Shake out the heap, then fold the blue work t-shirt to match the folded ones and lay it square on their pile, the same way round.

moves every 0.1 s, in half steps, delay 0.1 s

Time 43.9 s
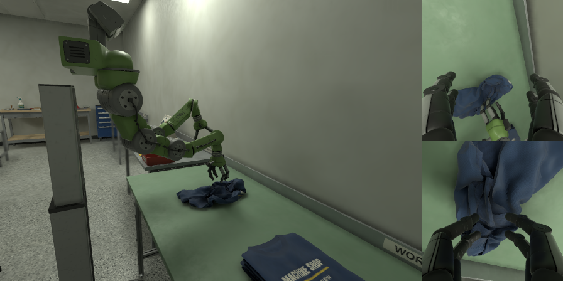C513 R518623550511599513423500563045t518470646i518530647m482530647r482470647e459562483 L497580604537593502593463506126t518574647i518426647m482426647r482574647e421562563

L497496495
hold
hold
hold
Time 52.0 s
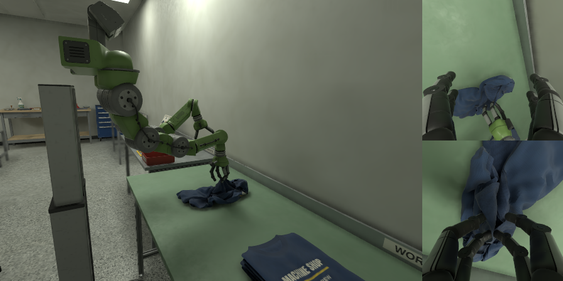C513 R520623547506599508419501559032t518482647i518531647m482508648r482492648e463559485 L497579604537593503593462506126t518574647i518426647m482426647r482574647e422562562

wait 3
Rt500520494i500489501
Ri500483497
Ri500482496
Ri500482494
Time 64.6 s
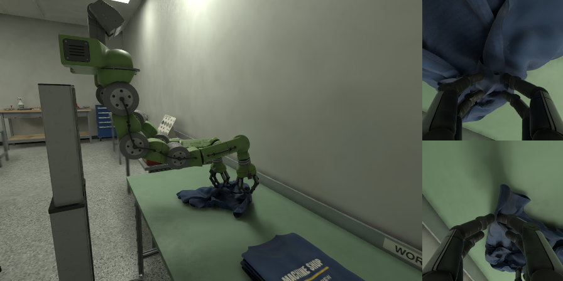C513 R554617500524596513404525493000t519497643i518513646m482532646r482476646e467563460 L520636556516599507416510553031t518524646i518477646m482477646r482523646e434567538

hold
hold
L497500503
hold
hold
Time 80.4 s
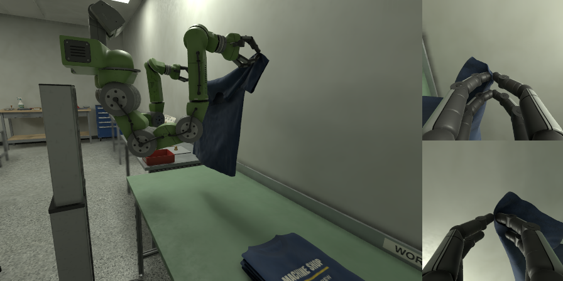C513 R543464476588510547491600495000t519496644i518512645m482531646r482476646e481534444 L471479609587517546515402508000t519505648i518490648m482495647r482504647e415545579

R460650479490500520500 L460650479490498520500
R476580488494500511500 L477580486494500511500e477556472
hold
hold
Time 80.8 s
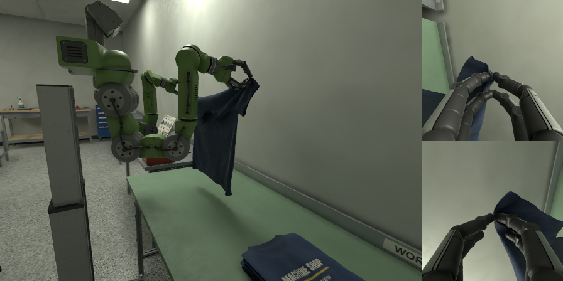C513 R537484472586519547483598491000t519496644i518513645m482531646r482476646e473548443 L465499606585527546524404512000t519505648i518490648m482495647r482504647e409559572

hold
hold
hold
L491496495500500500500
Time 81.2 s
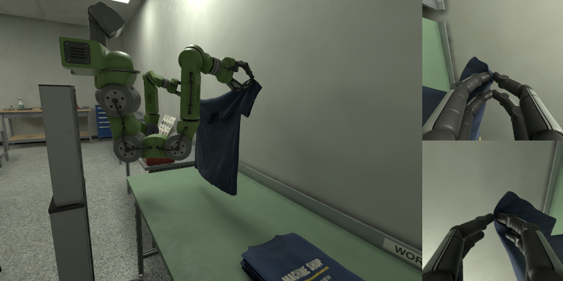C513 R539485473586520547482598491000t519496644i518513645m482531646r482476646e473548443 L467500607585528546524404513000t519505648i518490648m482495647r482504647e409559572

hold
R495498496 L496498499
R495498496
hold
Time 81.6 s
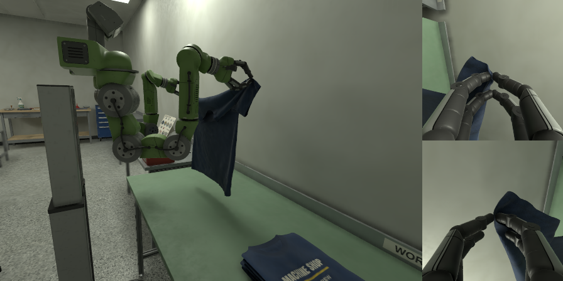C513 R538484473586520547482598491000t519496644i518513645m482531646r482476646e473548443 L466500606585528546524404513000t519505648i518490648m482495647r482504647e409558572

hold
L496498499
R495498496
hold
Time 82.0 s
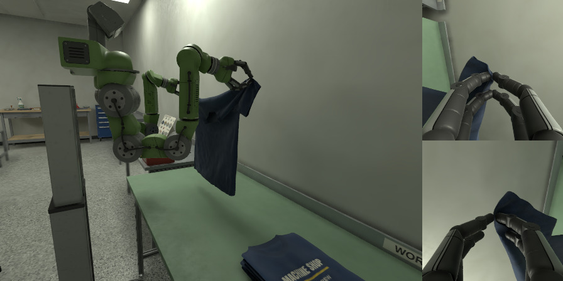C513 R538484473586520547482598491000t519496644i518513645m482531646r482476646e473548443 L467500606585528546524404513000t519505648i518490648m482495647r482504647e409558572

hold
hold
B494501500
B484503500
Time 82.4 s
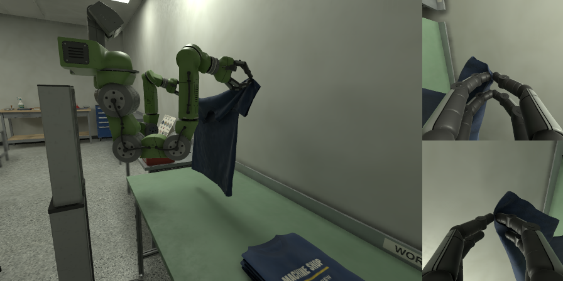C513 R538485473586520547482598491000t519496644i518513645m482531646r482476646e472548442 L467500606584528546525404513000t519505648i518490648m482495647r482504647e408558572

B472504500
B462506500
B453508500
B445509500
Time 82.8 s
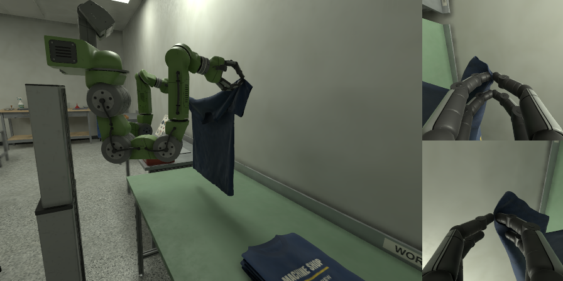C513 R523484467586520547482598491000t519496644i518513645m482531646r482476646e457547437 L452500601584528546525404513000t519505648i518490648m482495647r482504647e393558567

B439510500
B437510499
B436511499
B436510500
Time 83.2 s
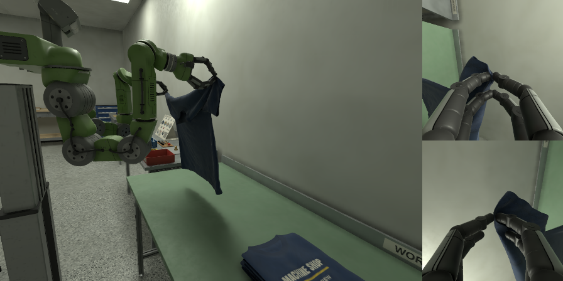C513 R496484458586520546482598491000t519496644i518513645m482531646r482476646e431548428 L425499592585528545524404513000t519505648i518490648m482495647r482504647e368558558

B439510500
B444509500
B451508500
B460506500
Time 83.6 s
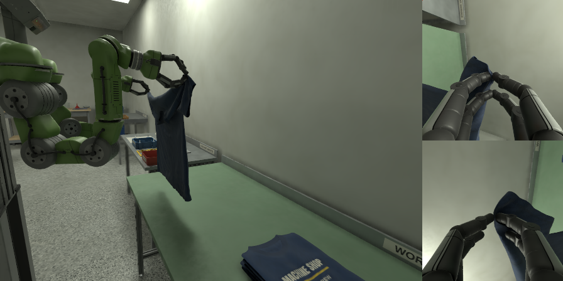C513 R471484449586520547483598491000t519496644i518513645m482531646r482476646e407548420 L400499583585527546524404513000t519505648i518490648m482495647r482504647e344559550

B470505500
B480504500
B491502500
hold
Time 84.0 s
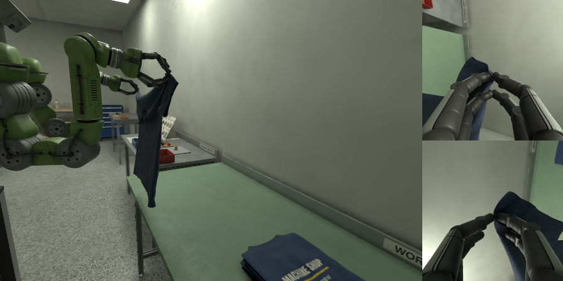C513 R462484446586520546483598491000t519496644i518513645m482531646r482476646e398548417 L391499580585527545524404513000t519505648i518490648m482495647r482504647e335559547

hold
hold
hold
hold
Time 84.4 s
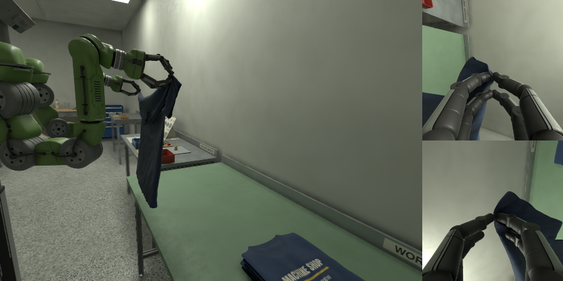C513 R465485447586520546482598491000t519496644i518513645m482531646r482476646e399548417 L394500581585528545525404513000t519505648i518490648m482495647r482504647e335559547

hold
hold
hold
hold
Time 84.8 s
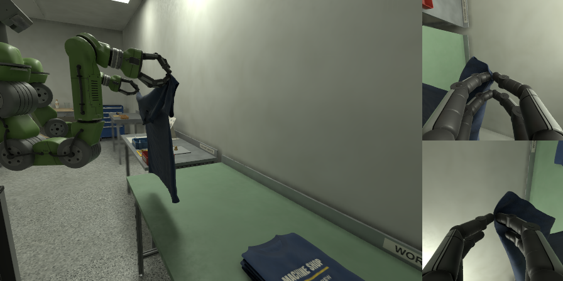C513 R463484447586520546482598491000t519496644i518513645m482531646r482476646e398548417 L392499581585528546524404513000t519505648i518490648m482495647r482504647e335558547

hold
hold
hold
hold
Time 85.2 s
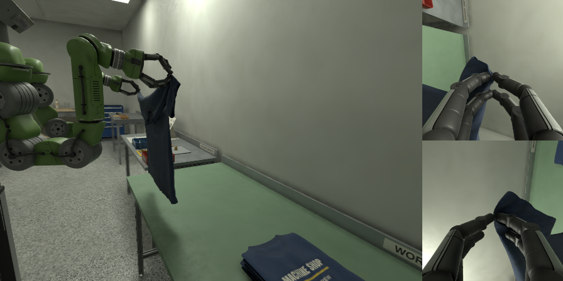C513 R464484447586520546482598491000t519496644i518513645m482531646r482476646e398548417 L393500581585528545525404513000t519505648i518490648m482495647r482504647e335558547

hold
hold
hold
hold
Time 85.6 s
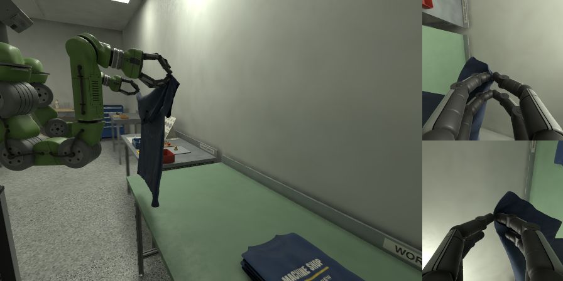C513 R463484447586520546482598491000t519496644i518513645m482531646r482476646e398548417 L393500581585528545524404513000t519505648i518490648m482495647r482504647e335558547

hold
hold
hold
hold
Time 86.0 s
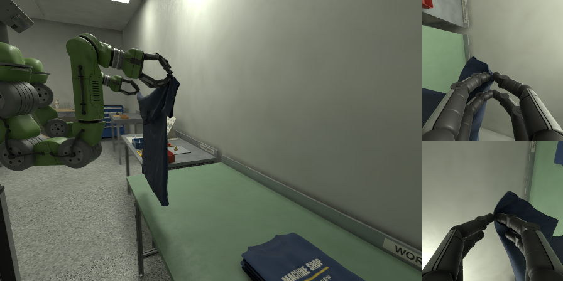C513 R464484447586520546482598491000t519496644i518513645m482531646r482476646e398548417 L393500581585528545524404513000t519505648i518490648m482495647r482504647e335558547

hold
hold
hold
hold
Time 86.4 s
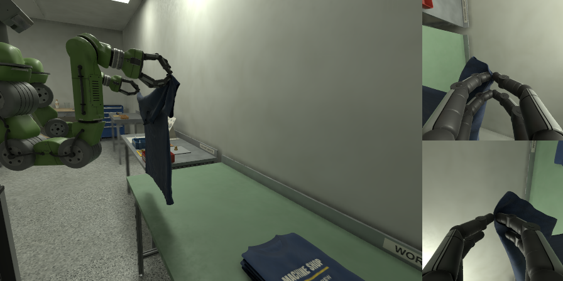C513 R464484447586520546482598491000t519496644i518513645m482531646r482476646e398548417 L393500581585528545524404513000t519505648i518490648m482495647r482504647e335558547

hold
hold
hold
hold
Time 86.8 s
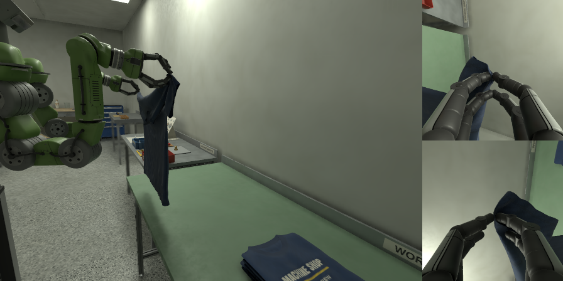C513 R463484447586520546482598491000t519496644i518513645m482531646r482476646e398548417 L393500581585528545524404513000t519505648i518490648m482495647r482504647e335558547

hold
hold
hold
hold
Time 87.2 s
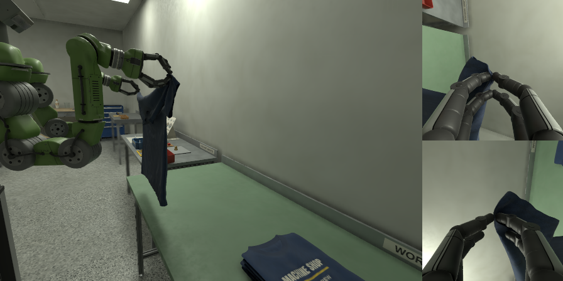C513 R464484447586520546482598491000t519496644i518513645m482531646r482476646e398548417 L393500581585528545524404513000t519505648i518490648m482495647r482504647e335558547

hold
hold
hold
hold
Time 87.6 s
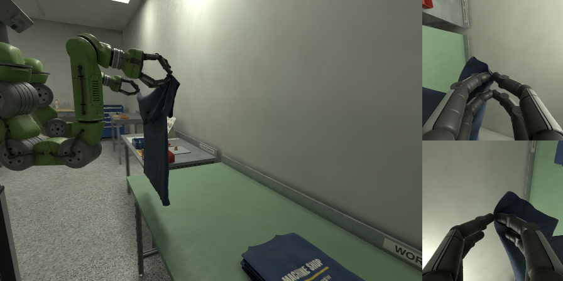C513 R463484447586520546482598491000t519496644i518513645m482531646r482476646e398548417 L393500581585528545524404513000t519505648i518490648m482495647r482504647e335558547

hold
hold
hold
hold
R471500485501500498500 L471500485501500498500
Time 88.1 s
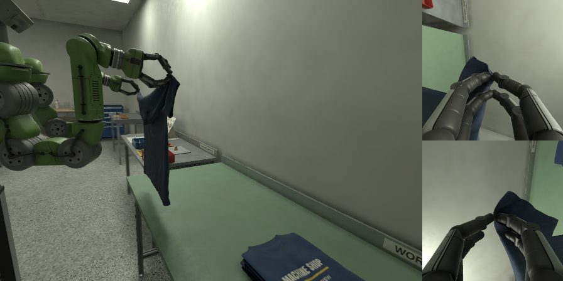C513 R464484447586520546482598491000t519496644i518513645m482531646r482476646e398548417 L393500581585528545524404513000t519505648i518490648m482495647r482504647e335558547

R448502471501500496500 L445500470501500496500
R436502465502500494500 L432502464503500497500
R435504467504500495500 L432504464503500497500
R439510466504500495500 L436508465501500496500
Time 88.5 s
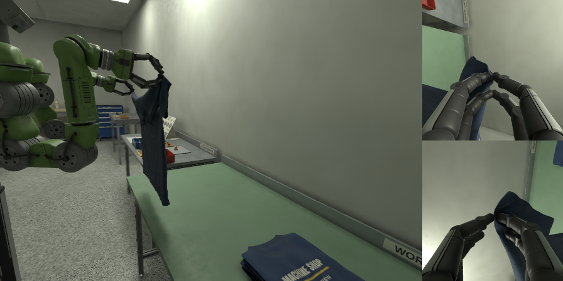C513 R453485441587517547485599492000t519496644i518513645m482531646r482476646e397552411 L382500575585525546522403511000t519505648i518490648m482495647r482504647e327562546

R445514468501498496500 L441514467501500496500
R454520473501498498500 L450520472
R461524477501500498500 L457524476500500500500
R464534480499500504500 L462534482497500503500
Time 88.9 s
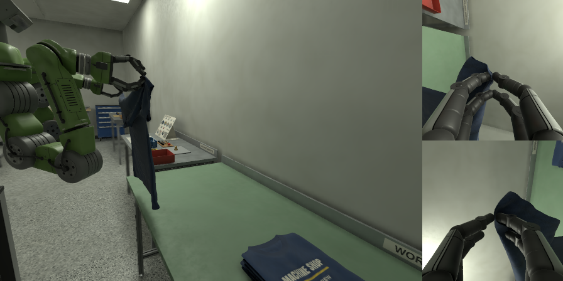C513 R442488435587512547489599494000t519496644i518513645m482531646r482476646e409555399 L370504568586522547520403510000t519505648i518490648m482495647r482504647e318566546

R471550485494500513500 L468548488494500511500
R478560489491498516500 L477560493491500516500e479528454
R484564491491498516500e473526498 L485566495491500516500e477534428
R490568493493500515500 L489568494493500515500e480538424
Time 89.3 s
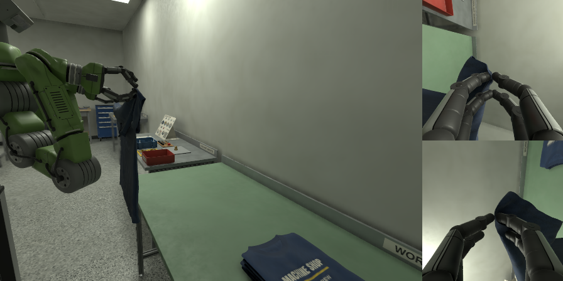C513 R437500433586521547482598490000t519496644i518513645m482531646r482476646e404561395 L365515566583531546527405515000t519505648i518490648m482495647r482504647e312573538

R494568494494500513500e420560533 L494568494494500513500e491522463
R495568494492500512500e414558534 L495568496494500513500e483536440
R494566500492500512500 L493570502494500511500e477534421
R492566498494500511500 L492570499492500512500e478528424
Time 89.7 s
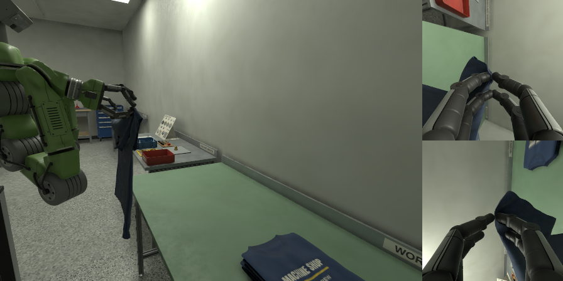C513 R436515432583532546472595485000t519496643i518513645m482531646r482476646e389573401 L364530565580541544536409520000t519505648i518490648m482495647r482504647e309581524

R495566496494500511500e425542533 L494566498494500513500e482522438
R497566497494500513500e417534537 L497566497494500513500e482518438
R496568499491500514500e450516520 L496566499493500515500e479508433
R498568499491500516500 L498566499491500514500e477500434
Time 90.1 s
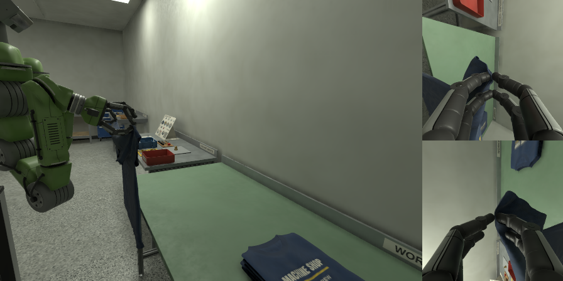C513 R435530431580541544464591480000t519496643i518513645m482531646r482476646e375581407 L363545565576551541545414524000t519505648i518490648m482495647r482504647e305585509

R502568501491500516500 L500566500491500514500e480498445
R502568501491502516500 L500566500493500515500e482500457
R500568500491502516500 L499566502493500517500
R501566503491500516500 L499566502493500517500
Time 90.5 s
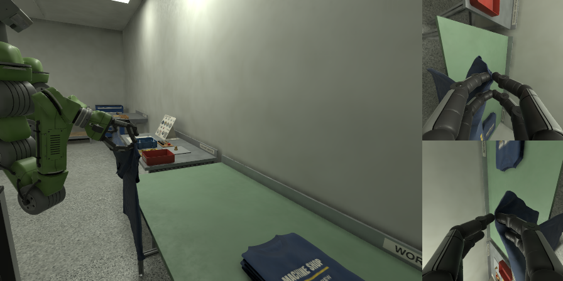C513 R436546432574553540453585475000t519497643i518513645m482531646r482476646e364586412 L363560564570561537554421529000t519505648i518490648m482495647r482504647e301585500

R503566503491500514500 L499566502491498514500
R506566502493500515500 L500564500491498514500
R506568502493500517500 L502564501493500515500
R507566504491500516500 L504564501493500515500
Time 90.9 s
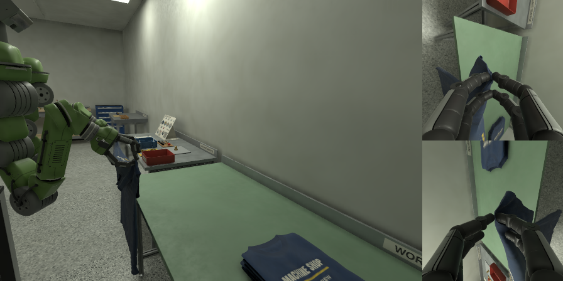C513 R437561432567564537444577470000t518497643i518513645m482531646r482476646e356588414 L363575565562571534562430534000t519505648i518490648m482495647r482504647e298586496

R509566505491500516500 L503564503493500517500
R509566505491500514500 L505564504493500517500
R511566506491500514500 L507564504491500514500
R507550504494500513500 L505548504494500511500
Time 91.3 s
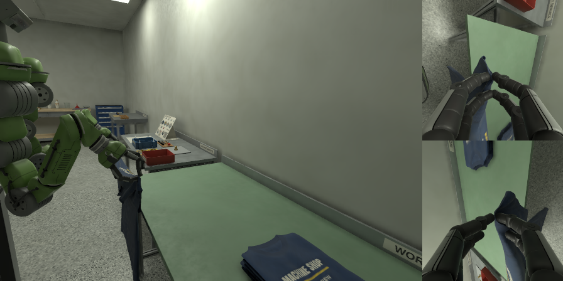C513 R439576433559574533435568465000t518497643i518513645m482531646r482476646e352589415 L365590566553580529570439538000t519505647i518490648m482495647r482504647e298586496

R501522503 L500522500
hold
hold
hold
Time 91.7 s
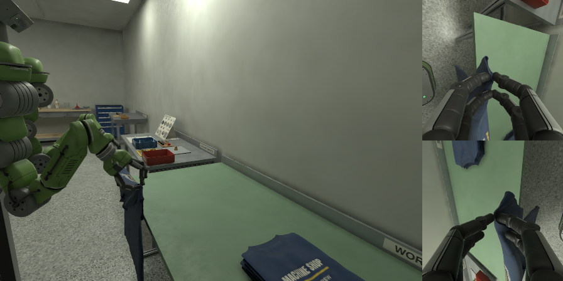C513 R440581434556577531432564463000t518497643i518513645m482531646r482476646e352589415 L365595566550582528572443539000t519505647i518490648m482495647r482504647e298587496

L498498499
R500498500
R504500501
R503500503
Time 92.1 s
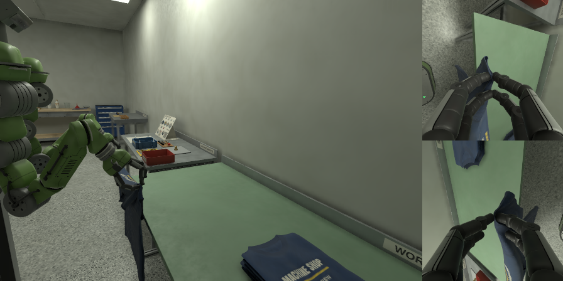C513 R440581434556577531433564463000t518497643i518513645m482531646r482476646e352589415 L365595566550582528572443539000t519505647i518490648m482495647r482504647e298587496

R501500503
hold
hold
hold
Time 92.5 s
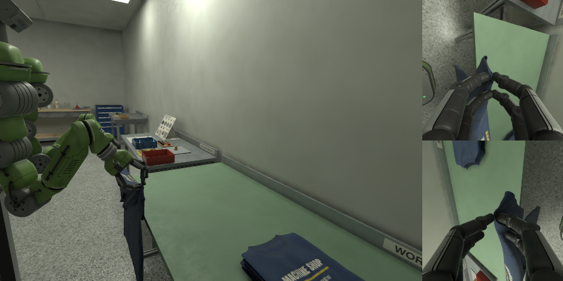C513 R440581435556577531433564463000t518497643i518513645m482531646r482476646e353589415 L365595566550582528572443539000t519505647i518490648m482495647r482504647e298587496

hold
hold
hold
hold
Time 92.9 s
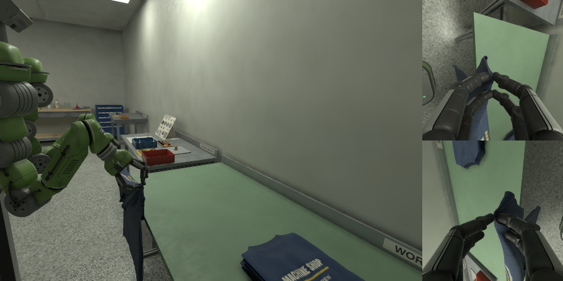C513 R440581435556577531433564463000t518497643i518513645m482531646r482476646e353589415 L365595566550582528572443539000t519505647i518490648m482495647r482504647e298587496

hold
hold
hold
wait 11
B502500500
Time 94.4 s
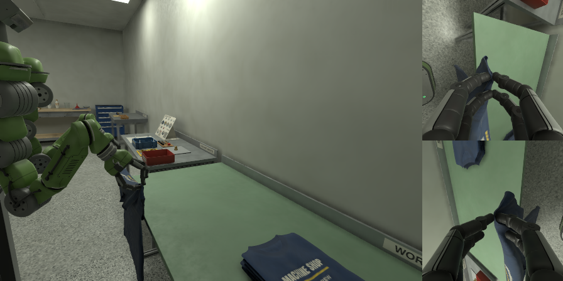C513 R440581435556577531433564463000t518497643i518513645m482531646r482476646e353589415 L365595566550582528572443539000t519505647i518490648m482495647r482504647e298587496

B508500500
B516500500
B525500500
B533500500
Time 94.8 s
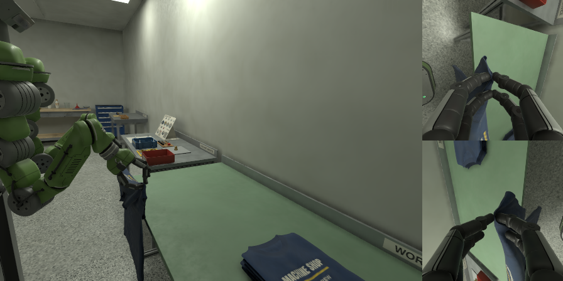C513 R445581437557576531433565464000t518497643i518513645m482531646r482476646e358589418 L369594568551581528572442539000t519505647i518490648m482495647r482504647e303587499

B540500500
R506502502 B546500500
B550500500
B554500500
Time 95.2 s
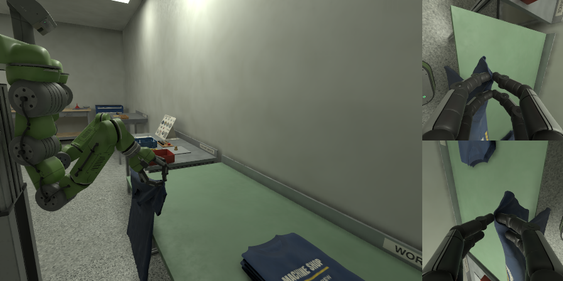C513 R463581446556577531433564463000t518497643i518513645m482531646r482476646e375589427 L388595578550582528572442539000t519505647i518490648m482495647r482504647e320587508

B556500500
B559500500
B560500500
B559500500
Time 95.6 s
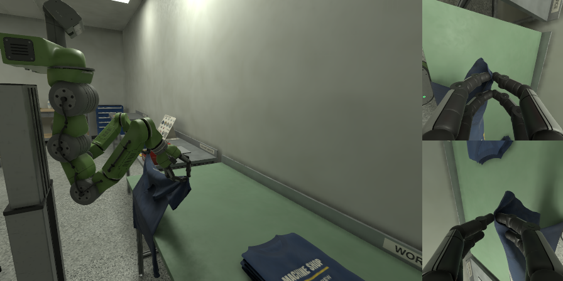C513 R485581458556577531433564463000t518497643i518513645m482531646r482476646e397589439 L410595590550582528572443539000t519505647i518490648m482495647r482504647e342587520

B557500500
B554500500
B550500500
B544500500
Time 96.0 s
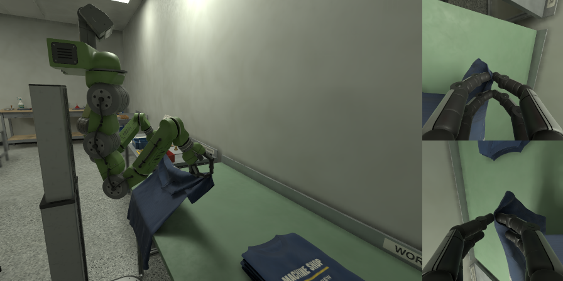C513 R506581470556577531432564463000t518497643i518513645m482531646r482476646e418589450 L431595601550582528572443539000t519505647i518490648m482495647r482504647e363587531

B539500500
B532500500
B525500500
B516500500
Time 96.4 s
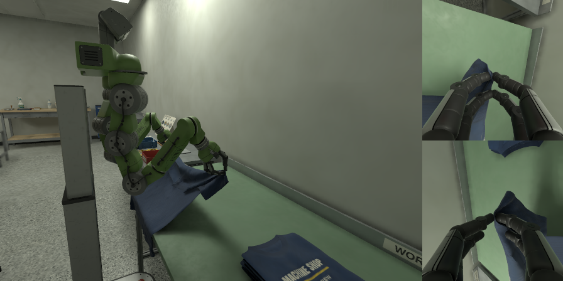C513 R519581477556577531432564463000t518497643i518513645m482531646r482476646e431589457 L444595608550582528572443539000t519505647i518490648m482495647r482504647e376587538

B508500500
hold
hold
hold
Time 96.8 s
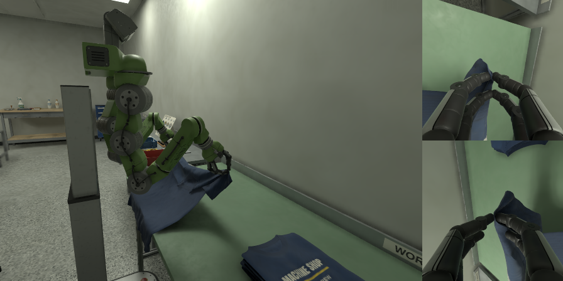C513 R520581477556577531433564463000t518497643i518513645m482531646r482476646e433589458 L445594609550582528572442539000t519505647i518490648m482495647r482504647e378587539

hold
hold
hold
hold
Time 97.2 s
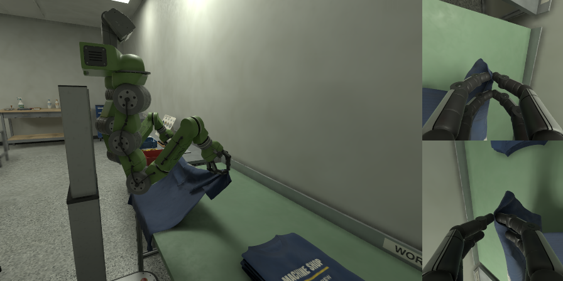C513 R521581477556577531433564463000t518497643i518513645m482531646r482476646e433589458 L446595609550582528572443539000t519505647i518490648m482495647r482504647e378587539

hold
hold
hold
hold
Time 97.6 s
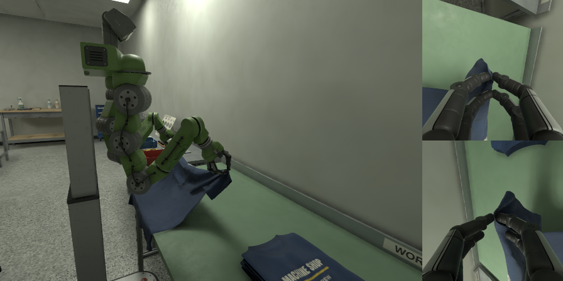C513 R520581477556577531433564463000t518497643i518513645m482531646r482476646e433589458 L445595609550582528572443539000t519505647i518490648m482495647r482504647e378587539

hold
hold
hold
hold
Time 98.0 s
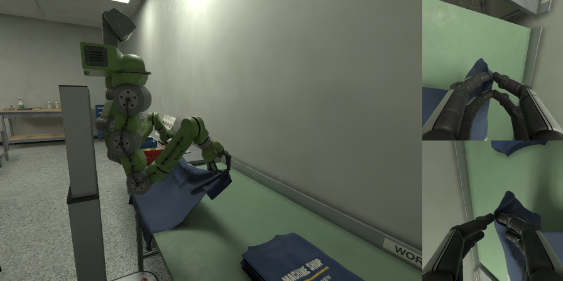C513 R521581477556577531433564463000t518497643i518513645m482531646r482476646e433589458 L446595609550582528572443539000t519505647i518490648m482495647r482504647e378587539

hold
hold
hold
hold
hold
